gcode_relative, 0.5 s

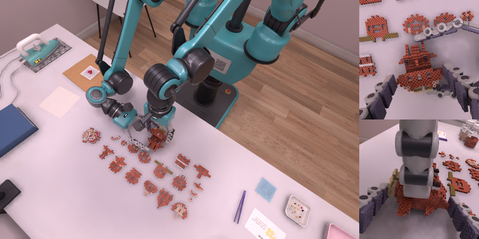R 651 27 29, -9 92 -37, 100 10 -1, 89. L 639 42 84, 16 3 -99, 10 -99 -1, 74. Camera 784 190 651, -38 -19 -91, -58 81 7

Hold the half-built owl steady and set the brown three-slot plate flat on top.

T1 G91 G1 X0.0 Y0.0 Z0.0 A0.0 B0.0 C0.0 S85.0
T2 G91 G1 X-1.1 Y-0.2 Z-0.8 A0.1 B-0.1 C0.0 S66.1
